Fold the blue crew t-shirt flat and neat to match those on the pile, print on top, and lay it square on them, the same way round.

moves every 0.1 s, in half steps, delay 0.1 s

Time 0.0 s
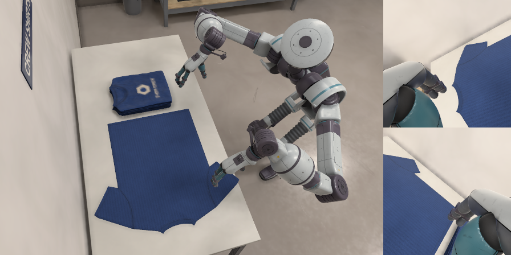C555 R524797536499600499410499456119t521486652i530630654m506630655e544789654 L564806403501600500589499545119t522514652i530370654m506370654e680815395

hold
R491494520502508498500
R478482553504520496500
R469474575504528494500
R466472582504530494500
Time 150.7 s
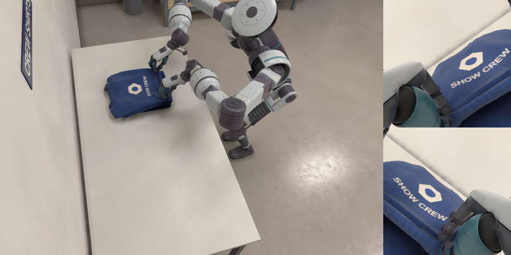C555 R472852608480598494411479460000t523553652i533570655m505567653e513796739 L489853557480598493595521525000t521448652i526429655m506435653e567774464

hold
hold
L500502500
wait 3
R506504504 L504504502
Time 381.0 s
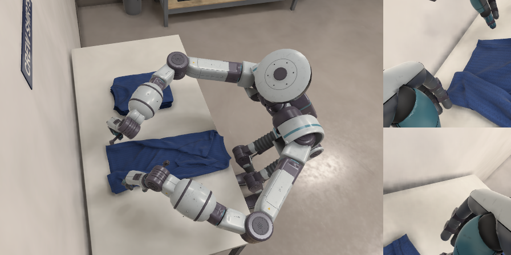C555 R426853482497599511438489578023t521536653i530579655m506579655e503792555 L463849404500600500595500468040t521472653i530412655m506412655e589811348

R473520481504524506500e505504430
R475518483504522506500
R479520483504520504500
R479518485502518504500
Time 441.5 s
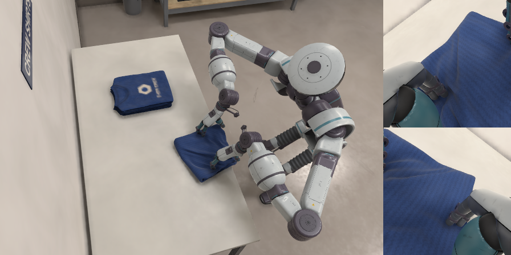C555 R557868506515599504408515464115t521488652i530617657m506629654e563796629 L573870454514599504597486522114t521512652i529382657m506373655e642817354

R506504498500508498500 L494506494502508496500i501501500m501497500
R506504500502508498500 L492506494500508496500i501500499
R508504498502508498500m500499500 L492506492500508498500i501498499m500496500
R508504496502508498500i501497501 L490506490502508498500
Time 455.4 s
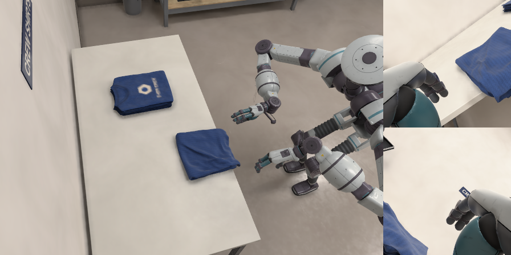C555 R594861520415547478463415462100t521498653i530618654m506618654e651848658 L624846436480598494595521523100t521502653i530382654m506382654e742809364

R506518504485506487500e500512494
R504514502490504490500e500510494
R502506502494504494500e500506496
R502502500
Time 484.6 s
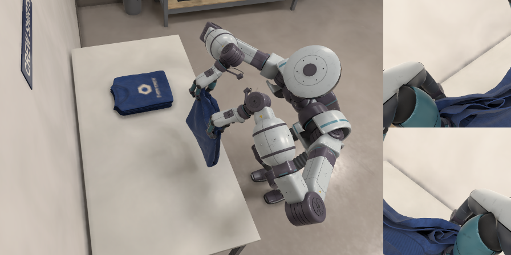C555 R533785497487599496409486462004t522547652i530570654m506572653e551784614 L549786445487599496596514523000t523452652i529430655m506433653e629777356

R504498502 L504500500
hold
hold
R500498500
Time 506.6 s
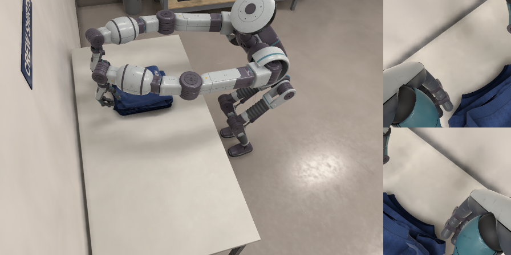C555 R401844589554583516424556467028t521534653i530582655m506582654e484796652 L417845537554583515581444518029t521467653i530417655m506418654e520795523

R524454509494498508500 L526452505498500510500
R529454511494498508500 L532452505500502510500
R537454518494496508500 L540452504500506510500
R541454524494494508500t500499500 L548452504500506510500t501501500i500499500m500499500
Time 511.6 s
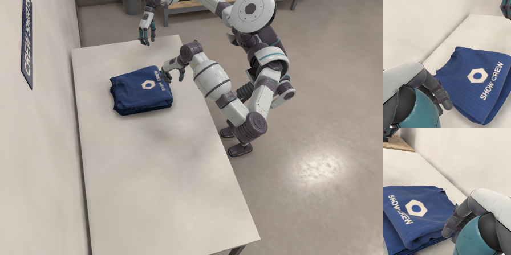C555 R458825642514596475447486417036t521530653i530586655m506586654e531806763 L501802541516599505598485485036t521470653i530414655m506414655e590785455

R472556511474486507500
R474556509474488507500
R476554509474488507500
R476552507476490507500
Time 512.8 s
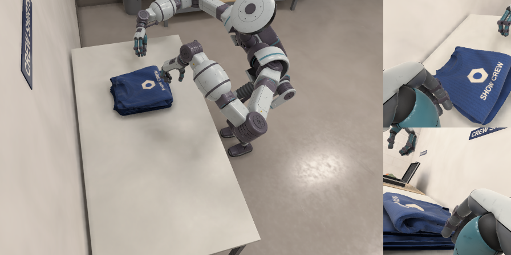C555 R446853644512579439471444422036t521530653i530586655m506586654e534822764 L501802541516599505598485485036t521470653i530414655m506414655e590786455

R502500500
hold
hold
R500502500
hold
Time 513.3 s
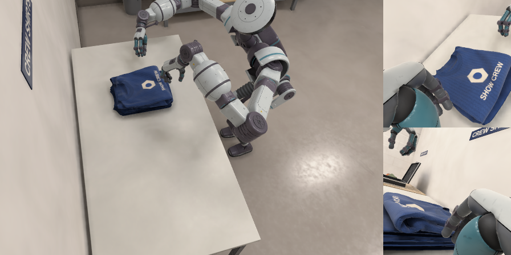C555 R446852644512579439471444422036t521530653i530586655m506586654e534822764 L501802541516599505598485485036t521470653i530414655m506414655e590786455

hold
R500500498
hold
hold
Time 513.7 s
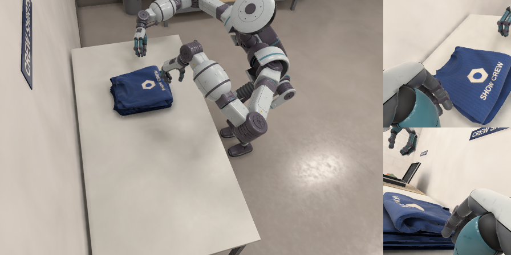C555 R446853644512579439471445422036t521530653i530586655m506586654e534823764 L501802541516599505598485485036t521470653i530414655m506414655e590786455

R504490498504506500500t500499500i500501500m500501500
R508480494508512502500i500502500m500502500
R512472489508516504500t500499500
R513468485510518504500t500498500m500502500
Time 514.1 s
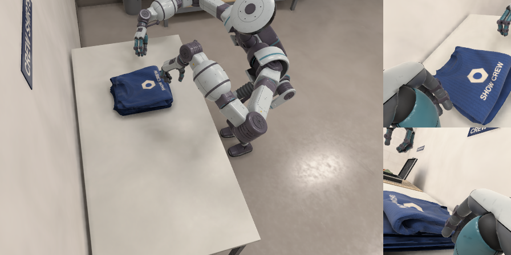C555 R446850643509581442467447422038t521529653i530587655m506587654e535821765 L501802541516598505598485485036t521470653i530414655m506414655e590786455

R515470483512522501500m500501500
R515468481514524501500t500498500i500501500m500501500
R519470479514524501500
R521468477514524503500i500502500m500501500
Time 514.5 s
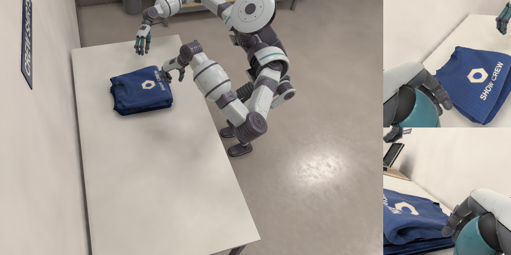C555 R449844640499586449455454423041t521527653i530588655m506589654e538815768 L501802541516598505598484485036t521470653i530414655m506414655e590786455

R523474475516526503500t500499500m500501500
R523480473516528503500t500498500m500502500
R525488471514528505500i500501500
R527494471512528505500i500501500
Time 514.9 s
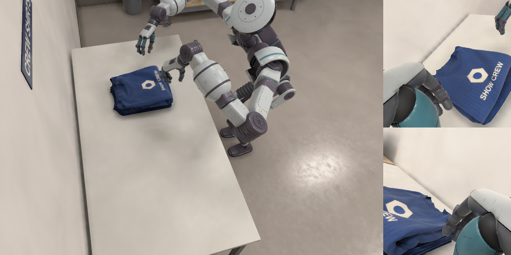C555 R453839635489591460442461429044t521526653i530590655m506590654e539810769 L501802541516598505598484485036t521470653i530414655m506414655e590786455

R527498469508530508500i500501500m500501500
R527500467506530510500t500498500i500501500m500501500
R528502465504528510500i500501500m500501500e475504483
R528504465504526510500i500502500m500501500
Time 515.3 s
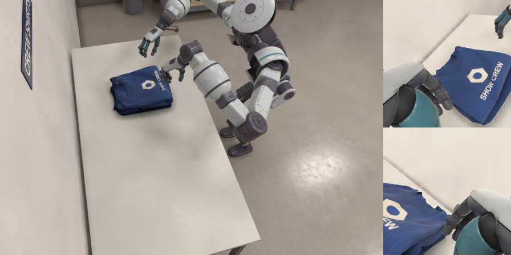C555 R458839628476592469430462440047t521524653i530591655m506592655e536809767 L501802541516598505598485485036t521470653i530414655m506414655e590786455

R528504463504526510500m500501500
R530506463502526510500t500498500m500502500
R528508463502524510500i500501500
R526510465504524508500i500501500
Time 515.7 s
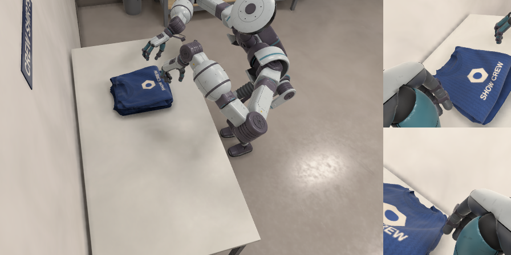C555 R464840621465590476423457453050t521523653i530593655m506593655e529812761 L501802541516598505598485485036t521470653i530414655m506414655e590785455

R525512467504522506500
R525514469504520506500t500499500i500501500m500501500
R521514471504516506500i500501500e452518446
R519512475504514506500
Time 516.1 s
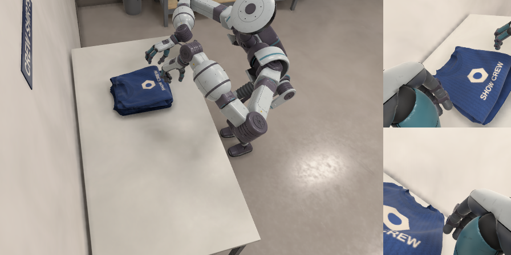C555 R469841614457589483418454465052t521522653i530594655m506595655e518818751 L501802541516599505598485485036t521470653i530414655m506414655e590785455

R511516485
R506522496502504500500
R500528502
R500532502
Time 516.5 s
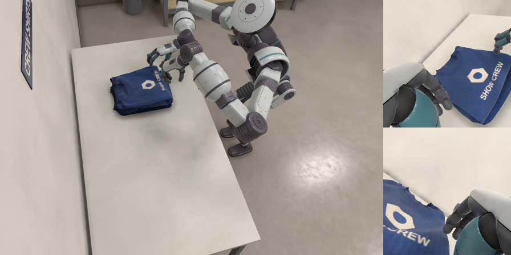C555 R470845612455588486418453469053t521521653i530595655m506595655e512821744 L501802541516598505598485485036t521470653i530414655m506414655e590785455

R502534500
R502532500
R502528500e502506500
R500524500
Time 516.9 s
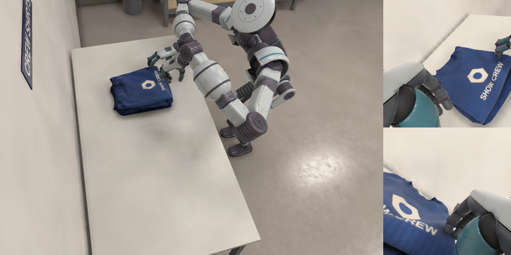C555 R471852612455588486417453469053t521521653i530595655m506595655e513824744 L501802541516599505598485485036t521470653i530414655m506414655e590785455

R500514500
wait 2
Rt501498501
Rt501501501i500498500m500498500
Rt501504500i500497500
Rt501510499i500493499m500496499
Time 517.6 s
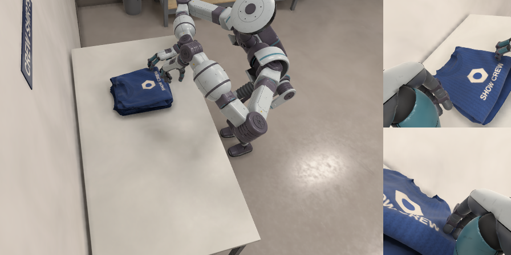C555 R471854612455588486417453469052t521522653i530594655m506595655e513825744 L501802541516599505598485485036t521470653i530414655m506414655e590786455

Rt501517497i500489498m500494499
Rt501521495i500486497m500492498
Rt499495501i500502501m500501501
Rt499494502i500503501m500500501
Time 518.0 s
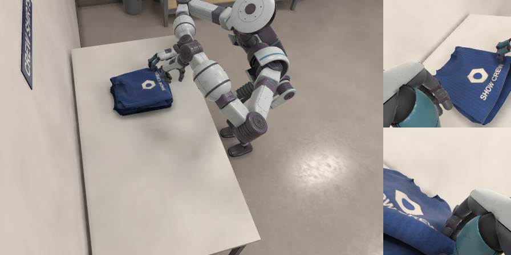C555 R471854612455588486417453469026t522539651i530583653m506588653e513825744 L501802541516599505598485485036t521470653i530414655m506414655e590786455

Rt500498501i500500501m500499500
Rt501506499i500495499
Rt501512498i500491499m500495499
Rt501514497i500490498m500494499
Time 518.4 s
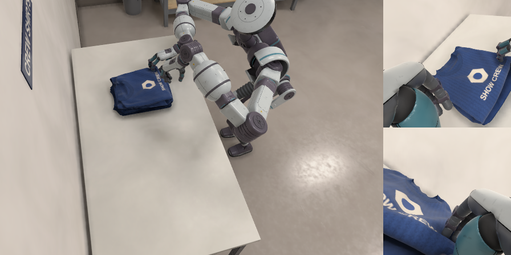C555 R471854612455588486417453469029t522536652i530583654m506587654e513825744 L501802541516599505598485485036t521470653i530414655m506414655e590786455

Rt501515496i500490498m500493499
Rt501512496i500491497m500494499
Rt501508497i499493498m500495499
Rt500507498i499493498m500496499
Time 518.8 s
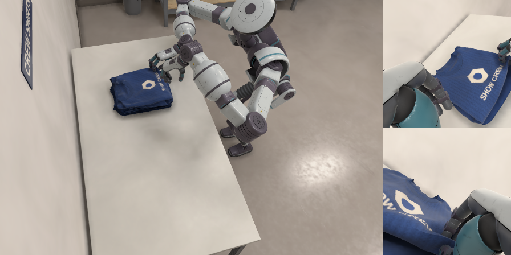C555 R471854612455588486418453469007t523550649i530575652m506580653e513825744 L501802541516599505598485485036t521470653i530414655m506414655e590786455

Rt500509497i500492498m500496499
Rt501510497i500491497m500496499
Ri500490497m500496499
Rt501511497m500496499
R498502500i500489497m500495499
hold
Rt501512496i500488497m501495499
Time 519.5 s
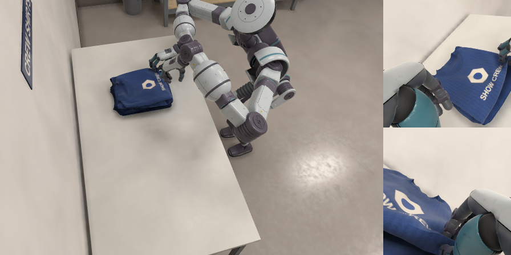C555 R470854612455588486418453469005t523550650i530574653m505576653e513825744 L501802541516599505598485485036t521470653i530414655m506414655e590786455

Ri499488496m501495498
Rt501513495i499487496m500494498
Rt501514495m500494498
hold
Ri500487495
Rm500494498
hold
Rt501515495
hold
R500498500i499486495
R500492500
R500484500t501516494
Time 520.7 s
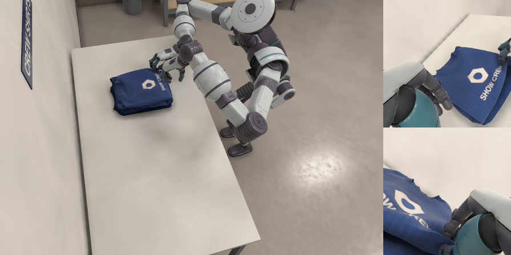C555 R470854612455588486418453469004t523550651i530573654m505574654e513825744 L501802541516599505598485485036t521470653i530414655m506414655e590786455

R498478500502500498500m501494498
R496474498502500496500
R496472498
R496470498502500496500i500485495m500494497
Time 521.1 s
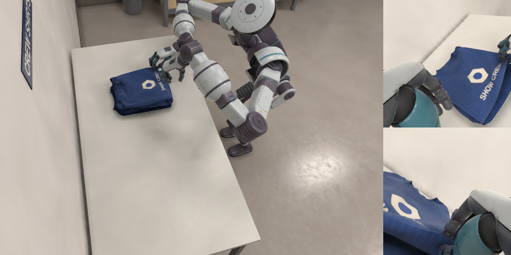C555 R470850612456589487417454468003t523550651i529574654m506574654e512823744 L501802541516599505598485485036t521470653i530414655m506414655e590786455

R494470498502500496500
R494470496502500494500
R492470496502500494500m500494498e492478496
R492470496502500494500e492476496
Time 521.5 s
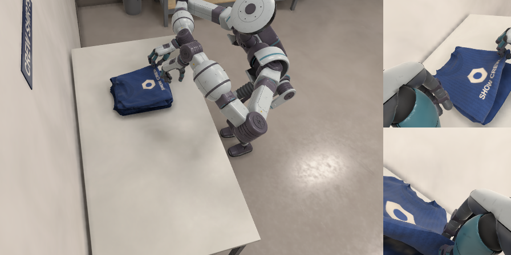C555 R469844612459590488415457468003t523550651i529573654m506574654e511820743 L501802541516599505598485485036t521470653i530414655m506414655e590786455

R492472496502500494500e490478490
R492476496502500494500t501517494i500485495
R490478496502500494500
R492478496502500494500m501493497
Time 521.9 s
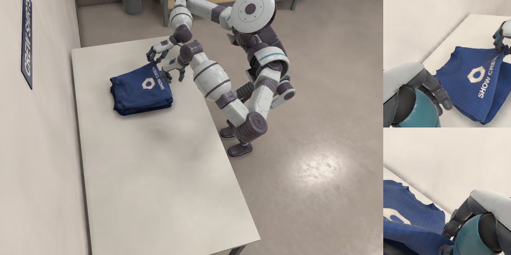C555 R468839611463592489414462467003t523550651i530573654m505573654e509816741 L501802541516598505598485485036t521470653i530414655m506414655e590786455

R492480496502500494500t501518493i499484494
R494486496
R496492498
hold
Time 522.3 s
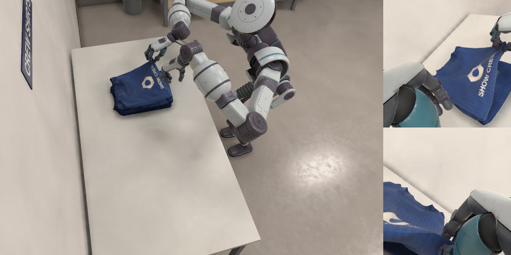C555 R466835610467594490412465467003t523550652i530573655m506573654e507813739 L501802541516599505598485485036t521470653i530414655m506414655e590786455

hold
hold
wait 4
R502500502502500494500
R504502502504500490500
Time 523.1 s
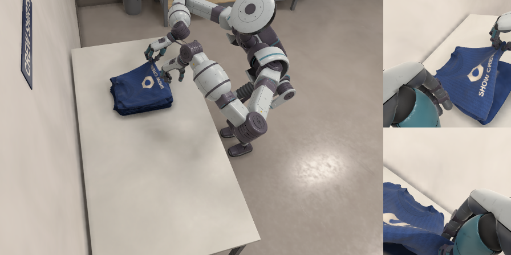C555 R466834610467594490412465467003t523550652i529573655m506573654e507813739 L501802541516599505598485485036t521470653i530414655m506414655e590786455

R506502502503500488500
R506502502505500486500
R504504502505500484500
R506506502505500482500
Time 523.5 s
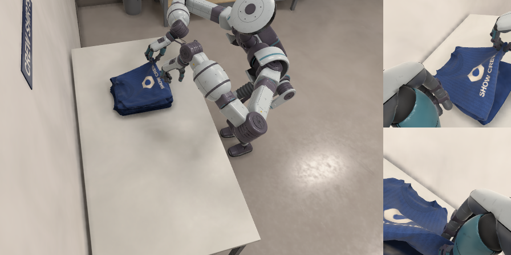C555 R467835611475596493410474466003t523549652i529573655m506573654e506812738 L501802541516599505598485485036t521470653i530414655m506414655e590786455

R506506502505500482500e494488490
R506506502507500480500
R504508502507500480500
R504512502505500480500
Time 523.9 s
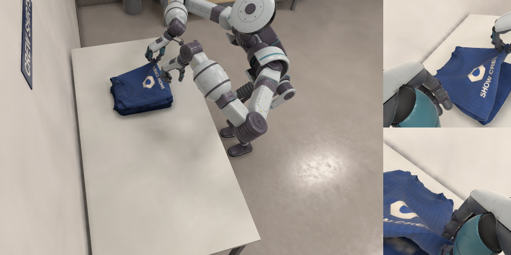C555 R469837611488599496407487465003t523549652i529573654m506573654e505810736 L501802541516599505598485485036t521470653i530414655m506414655e590785455

R504514502505500482500
R506516502505500482500
R506518502505500482500
R504520502507500482500
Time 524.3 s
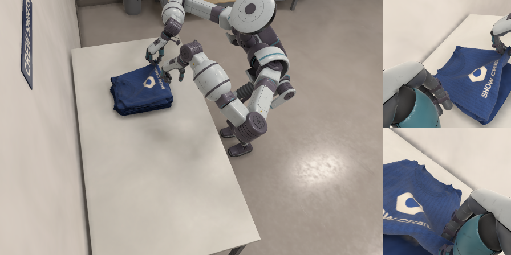C555 R470840612502600500406502465003t523549652i529572654m506572654e503811734 L501802541516599505598485485036t521470653i530414655m506414655e590786455

R504520500507500484500
R502522500505500484500e493498488
R500522500505500484500
R498522500503500484500
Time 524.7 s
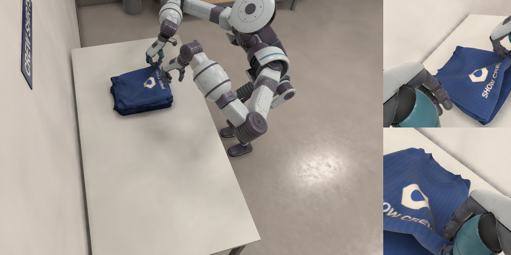C555 R472844612514599504407515465003t523549652i529572654m506572654e502811732 L501802541516599505598485485036t521470653i530414655m506414655e590785455

R498522500503500488500
R498524500504500490500
R498522500504500492500
R498522500504500492500
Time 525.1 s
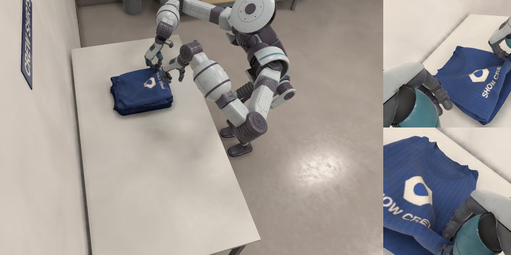C555 R472849612524597507409525466003t523549652i529572654m506572654e501813730 L501802541516599505598485485036t521470653i530414655m506414655e590785455

R500520500502500492500
R500518500502500494500
hold
R500504500
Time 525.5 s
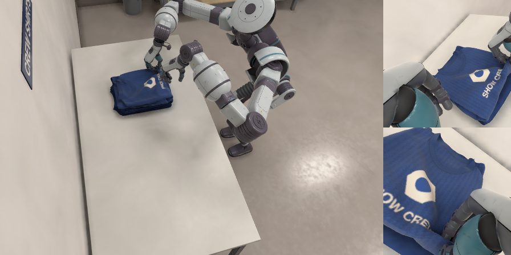C555 R472853612529595508411530466003t523549652i529572654m506572653e500815729 L501802541516599505598485485036t521470653i530414655m506414655e590785455

hold
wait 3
R502500502t501517493i500486495
R504500502498500502500t501516494i500487495m500495498
R506500502498500504500t500511496i500490497m500497499
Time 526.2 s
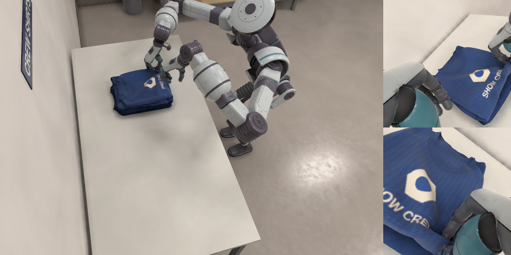C555 R472853612529595509411530466003t523549652i530572654m506572653e500815729 L501802541516599505598485485036t521470653i530414655m506414655e590786455

R506500502498500504500t499501499i500497499m500500501
R506500502t498492501i500504500m500504501
R506500504500500502500t498494501i500502500m500502500
R506500504500500504500t499492501i500505500m500505500
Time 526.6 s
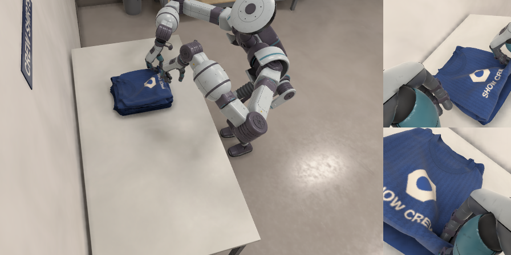C555 R473853612526596507410527466011t522543653i530574654m506575654e501815730 L501802541516599505598485485036t521470653i530414655m506414655e590786455

R506500502498500504500t499496500m500502500
R506500502498500504500t500495500i500506500m500504500
R506500502498500504500t500499500i500503500m500501500
R506500502498500504500t500497500i500504500m500504500
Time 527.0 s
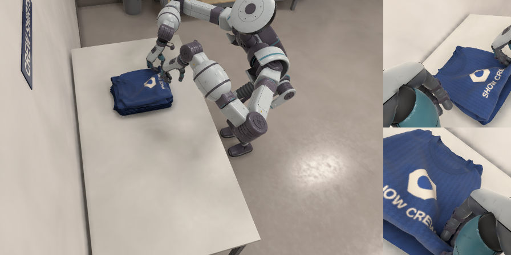C555 R474853613523597507409524466022t521537653i530579654m506579654e502815731 L501802541516599505598485485036t521470653i530414655m506414655e590786455

R506498502498500504500t500498500i500501500m500502500
R506498504t500495500i500504500m500505500
R506498502500500504500t500493500i500506500m500507500
R504500502t500493500i500506500m500507500
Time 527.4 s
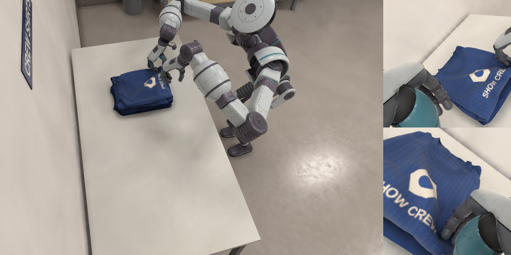C555 R475853614521598506409521466030t521533653i530583654m506583654e503815733 L501802541516599505598485485036t521470653i530414655m506414655e590786455

R502496500
R500478500e498484500
R500456500t501500500e496474498
R500446500
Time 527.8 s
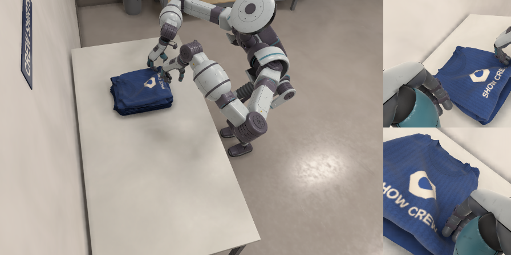C555 R476850614520598506408520466040t521528653i530588654m506588654e503814733 L501802541516598505598485485036t521470653i530414655m506414655e590785455

R500450500498498500500
R498468502492492500500
R494486508486486503500m500499500
R491494516484482505500
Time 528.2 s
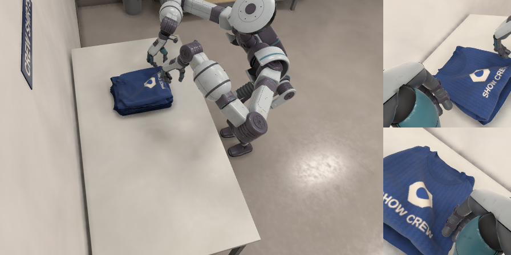C555 R476841614519598503410519462040t522528653i530588654m506588654e503810733 L501802541516599505598485485036t521470653i530414655m506414655e590785455

R485496525482480505500
R479498529478478503500
R476498535476478503500
R470498541476478505500
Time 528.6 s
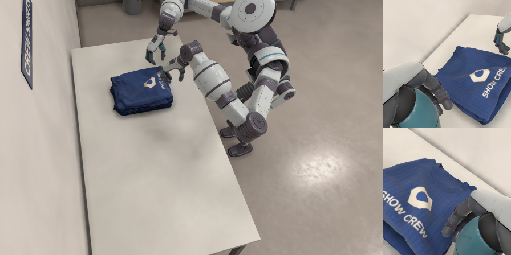C555 R472841618516598493416510446039t522528653i530588654m506588654e511813744 L501802541516599505598485485036t521470653i530414655m506414655e590785455

R466498546476476505500t500501500i500499500
R462498546476476505500t500503500m500499500
R460500546476476505500t500501500e552498548
R462502544476476505500
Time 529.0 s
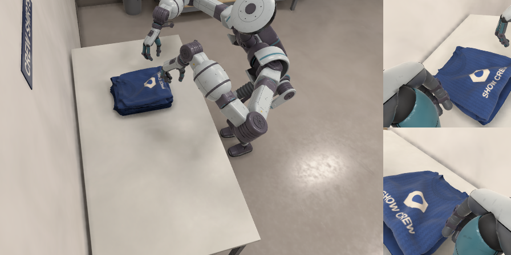C555 R465840627514597480427496432037t522530653i530587654m506587654e523814756 L501802541516599505598485485036t521470653i530414655m506414655e590785455

R466502540476476505500t500499500
R468504535474478507500m500501500
R469508531476480509500m500501500
R471514527476482511500
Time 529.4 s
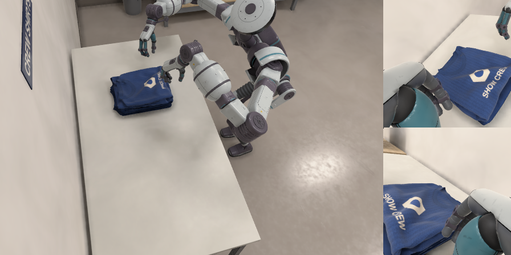C555 R458840634514593466440480422038t522529653i530587654m506587654e531815763 L501802541516599505598485485036t521470653i530414655m506414655e590785455

R473518525478482511500
R473524523478482509500m500499500
R475526521478484509500i500499500
R475528519480484509500t500503500
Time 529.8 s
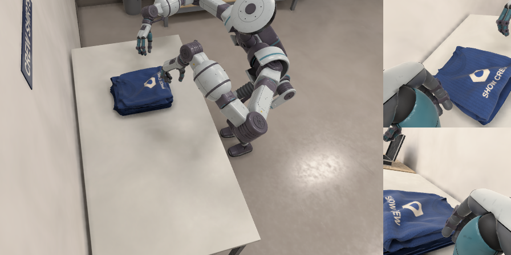C555 R453844639512588454453464419038t522529653i530587654m506587654e535819765 L501802541516599505598485485036t521470653i530414655m506414655e590785455

R477528519482484509500t500501500
R481530515484486509500
R483528513484488509500
R482524511486488507500e494522490
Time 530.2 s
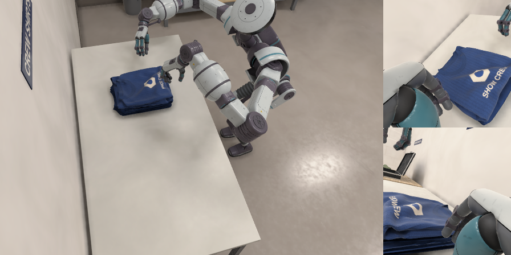C555 R448849642511582444465451420036t522530653i530586654m506587654e536825764 L501802541516599505598485485036t521470653i530414655m506414655e590785455

R484520509490490504500e491520488
R490512504494494502500e494512492
R498506502e500506498
hold
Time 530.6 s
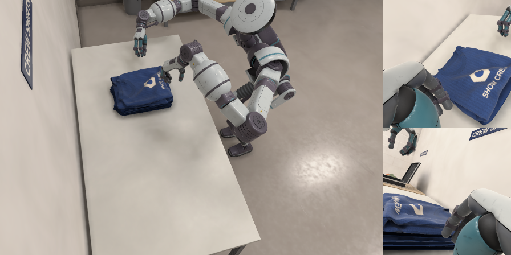C555 R446853644512578439471444422036t522530653i530586654m506587654e534829762 L501802541516599505598485485036t521470653i530414655m506414655e590785455

hold
R498492494504504498500 L488504499498498500500
R496482490508508498500 L476508497498496500500
R495476486510510498500 L468512497498496500500
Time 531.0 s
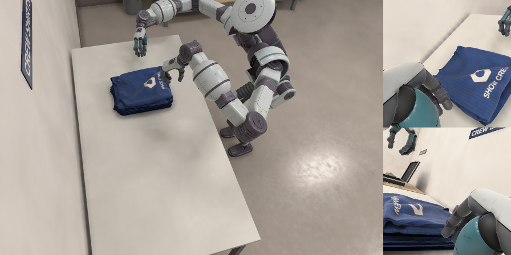C555 R446851643512579440469446422036t522530653i530586654m506587654e534829762 L499803541516599505598485486036t521470653i530414655m506414655e590785455

R493474484512512495500m500499500 L466514496500496502500
R495472480514514495500 L462514496498494504500
R493470478514516495500 L458514496498494504500
R493472476514516495500 L456516498498494502500
